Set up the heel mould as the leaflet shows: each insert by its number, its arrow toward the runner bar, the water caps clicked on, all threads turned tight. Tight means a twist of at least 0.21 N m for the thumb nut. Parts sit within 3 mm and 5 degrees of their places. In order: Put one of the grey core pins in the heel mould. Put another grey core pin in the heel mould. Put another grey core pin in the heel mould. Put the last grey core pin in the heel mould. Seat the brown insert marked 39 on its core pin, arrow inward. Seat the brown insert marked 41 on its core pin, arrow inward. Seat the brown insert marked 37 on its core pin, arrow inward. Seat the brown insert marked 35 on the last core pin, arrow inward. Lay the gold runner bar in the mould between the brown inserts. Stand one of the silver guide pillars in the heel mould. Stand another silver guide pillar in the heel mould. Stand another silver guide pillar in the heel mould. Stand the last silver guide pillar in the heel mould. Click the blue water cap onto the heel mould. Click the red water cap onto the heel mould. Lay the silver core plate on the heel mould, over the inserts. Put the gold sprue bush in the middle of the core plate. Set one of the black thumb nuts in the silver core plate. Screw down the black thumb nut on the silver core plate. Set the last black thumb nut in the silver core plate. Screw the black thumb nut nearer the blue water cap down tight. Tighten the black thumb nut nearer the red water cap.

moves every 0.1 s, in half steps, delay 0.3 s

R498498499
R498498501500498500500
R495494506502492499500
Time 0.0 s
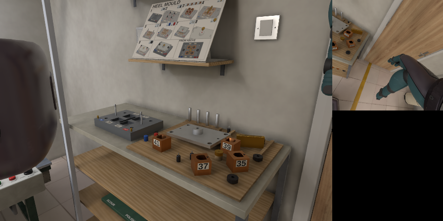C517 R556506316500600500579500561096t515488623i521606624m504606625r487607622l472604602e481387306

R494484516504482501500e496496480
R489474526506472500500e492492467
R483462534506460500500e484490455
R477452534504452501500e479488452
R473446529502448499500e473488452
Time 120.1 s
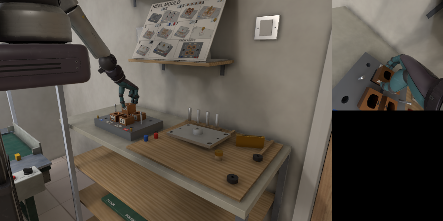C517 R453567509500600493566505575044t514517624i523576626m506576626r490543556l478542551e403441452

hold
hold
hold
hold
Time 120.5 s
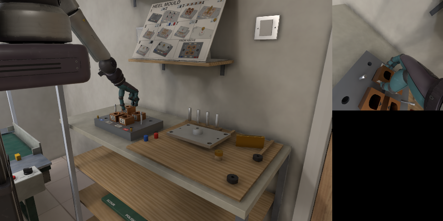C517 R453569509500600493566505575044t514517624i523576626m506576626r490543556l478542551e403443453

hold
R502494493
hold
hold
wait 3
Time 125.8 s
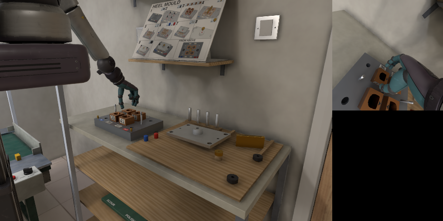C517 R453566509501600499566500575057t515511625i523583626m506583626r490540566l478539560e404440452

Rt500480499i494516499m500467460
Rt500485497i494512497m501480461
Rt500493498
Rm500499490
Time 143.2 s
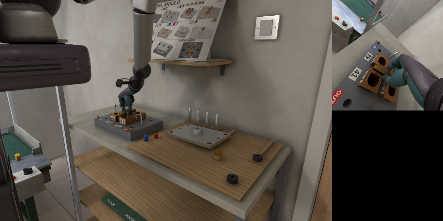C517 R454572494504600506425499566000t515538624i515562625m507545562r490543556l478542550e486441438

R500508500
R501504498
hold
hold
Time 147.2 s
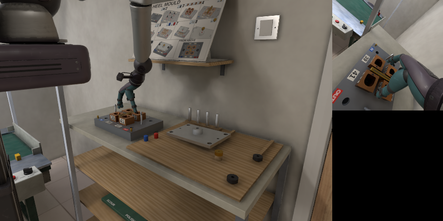C517 R455566495503600504425499566090t516494624i524597626m506600626r490540566l478539560e482436438

R629500443504534505500t500512500i500488500m500488500e570506427
R632506440504536505500t500511500i500488500m500488500e569512425
R634510439504536505500t500510500i500488500m500488500e563516425
R632510440504536505500t500509500i500495500m500488500
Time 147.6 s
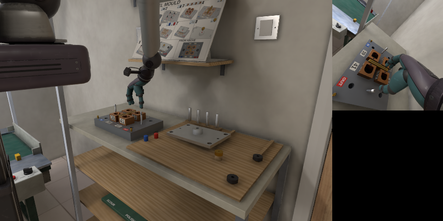C517 R469560489501600506434496575059t515509624i524582626m506585625r490540566l478539560e488431430

R634510439506536505500t500508500i500496500m500495500
R634510439506538505500t500503500i500498500m500496500
R634510437506538505500i500499500m500499500e545524434
R634510439506536505500t500504499i499496499m500496499r500500499l501500499
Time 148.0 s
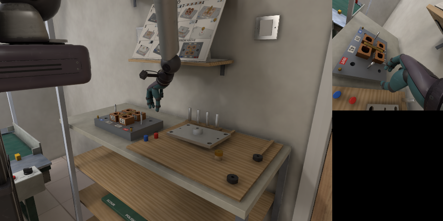C517 R490562480499600508450493587034t515521625i524570626m506570626r490540566l478539560e499433418

R635510443507536504500t500501500i500499500m500499500r500500501l501500500
R637510449507536502500t500502500r500500501
R640508458507536502500i500501500r500500501
R639504471507534502500i500501500e522538475
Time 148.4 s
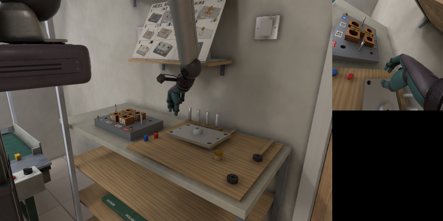C517 R512564472498599511470489595028t515525624i524567625m506567625r490540566l479539559e506436408

R641500489507532502500e518544490
R634496516504526501500e512550513
R622490551504520501500e501552539
R599492566502514499500e497556551
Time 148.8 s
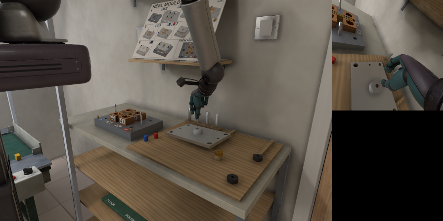C517 R535565466499599515489485598027t515525624i524568625m506568625r490540567l479539560e510441402

R572498566
R545504545
R522504525
hold
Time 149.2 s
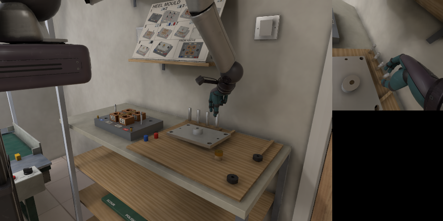C517 R554564473499599517500483599027t515525624i524568625m506568626r490540567l479539560e511449406

hold
hold
hold
hold
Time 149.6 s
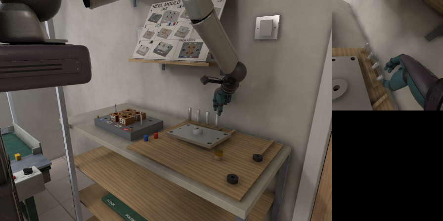C517 R559565478500599517501483599027t515525624i524568625m506568626r490540567l479539560e511454410

hold
hold
R498498501
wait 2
R498518499500502500500
R497534497
R497544497
R498536499502502499500
R498524499
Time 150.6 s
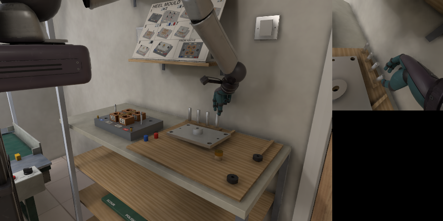C517 R559565478500599517501483599027t515525624i524568625m506568626r490540567l479539560e511455410

hold
hold
hold
hold
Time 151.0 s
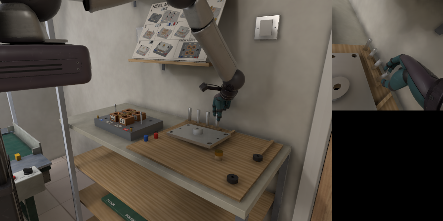C517 R558572478500598517502483598027t515525624i524568625m506568626r490540567l479539560e511460410

Rt500510500i500489500m500495500
hold
Rt500505500i500494500m500494500
Rt500504500i500497500m500494500
Rt500502499i500498499m500499499r500500499
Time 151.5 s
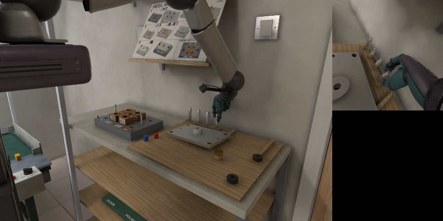C517 R558572478500598518502482598020t515530625i524564626m506566626r490540567l479539560e512461410

Rt501509497i499494498m500497498r500500498l500500498
Rt501510497i499494498m500497498r500500497
Rr500500497l500500497
Rt501511496i499493498m500496498r500500497
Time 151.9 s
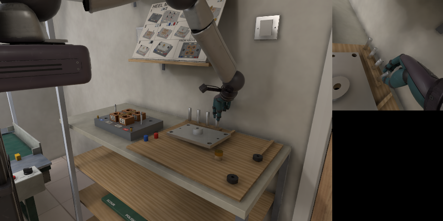C517 R558572478500598518502482598011t515534625i524559625m506561625r490540566l479539560e512461410

Rt502513496m500495498r500500497l501500498
Rt502512496i498493498r500500497l501501498
Rr500500497l501501498
Rr500500497l500500498
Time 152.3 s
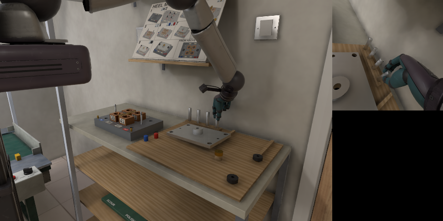C517 R558573478500598518502482598008t515536624i524558625m506560624r490540563l479539556e512461410

Rt502511497l500500498
R499496498r500501497l500500498
R499486498t502513496i499492497l500501498
R499474498m500495498
R498462499r499501499l500501499
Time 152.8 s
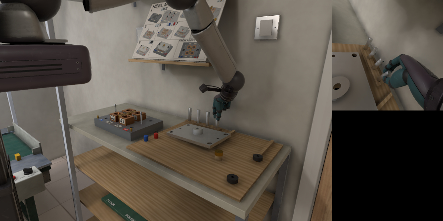C517 R558573478500598518502482598008t515536624i524558626m506560624r490540559l479540554e512461410

R494454495
R479446479t502514495i498492497r499502499l500501499
R461448460t502516494i497491497m499494497e499428463
R431476445t503519493m499492497
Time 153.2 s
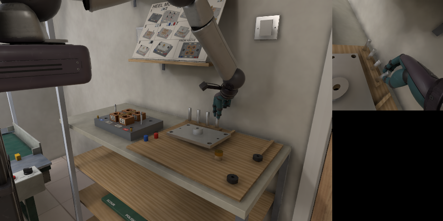C517 R558570478500598518502482598008t515536624i524557625m506559624r490541557l479541552e511458410

R406506445i497490496m500492496
R381522467t503519493i498488496
R368518498e506480458
R362504527498498501500e503484470
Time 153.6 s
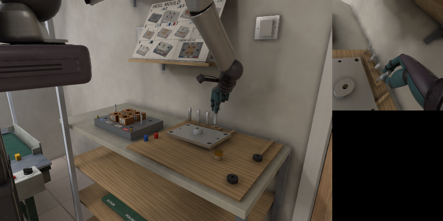C517 R554562474501598518503482598007t514536624i524558626m506559624r490543556l478542551e511447405

R361492546e505492474
R365482559e500494494
R368478567e486482529
R371476570
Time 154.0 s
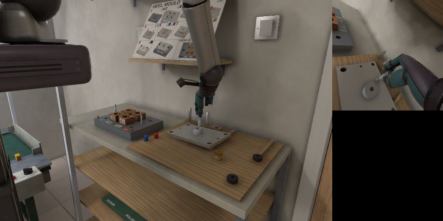C517 R534566471501598518503482598007t514536624i524557626m507559624r490543556l478542551e512443398

R372474574
R374474575
R376472575499500498500t504520493m499492497
R376472575
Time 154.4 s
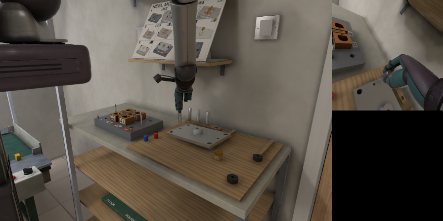C517 R513563481500598517502483598007t514536624i524557626m507559624r490543556l478542551e511440401

R376472575
R378472574
R378472574
R378472574t504518493m500493497
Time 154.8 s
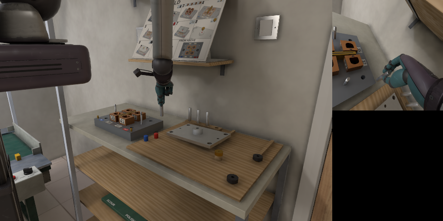C517 R493559493501599517501483599007t515536624i524557626m506559624r490543556l478542551e497433420

R376472575499500498500
R376472575
R380476573
R392494564t503517494i497490496
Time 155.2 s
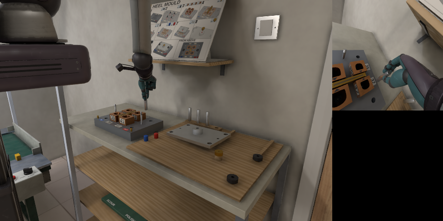C517 R473555505501599517502483599006t515536624i524557626m506559625r490543556l478542551e480427435

R408514555
R439536535
R466550519
R487550506
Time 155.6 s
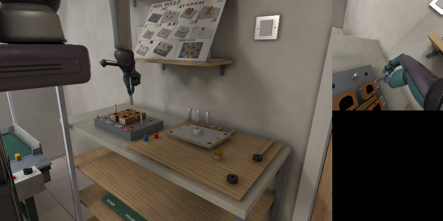C517 R453552517501599516501484599007t515536624i524557626m506559625r490543556l478542551e461425444

R496540499
R497526497
R499516496
hold
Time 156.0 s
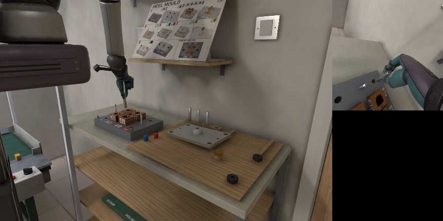C517 R446559522502599516501484599007t515536624i523557626m506559625r490543556l478542551e453431451

hold
R501500498
hold
R499498498
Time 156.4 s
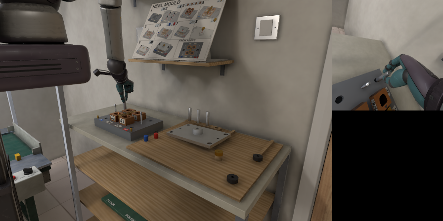C517 R445563522502599516501484599007t515536624i523557626m506559625r490543556l478542551e454435452

hold
hold
hold
hold
hold
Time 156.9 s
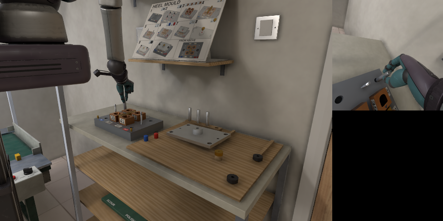C517 R445563522502599516501484599007t515536624i523557626m506559625r490543556l478542551e454435452

hold
hold
R499500498499500504500
R499502498498500509500
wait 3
R499498496
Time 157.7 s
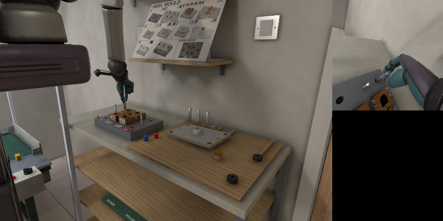C517 R445563522499599516502484599007t515536624i523557626m506559625r490543556l478542551e455436452

hold
hold
hold
hold
R501496496
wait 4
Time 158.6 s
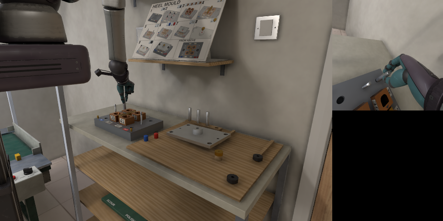C517 R445564522498599515502485599007t515536624i523557626m506559625r490543556l478542551e457436452

R497498497
R497500497
R497502497498500501500
R499502498
R502502499
R502502499
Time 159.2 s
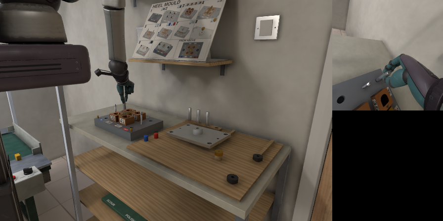C517 R445564522498599515502485599007t515536624i523557626m506559625r490543556l478542551e457436452

R501504498
R499504498
R499506498
hold
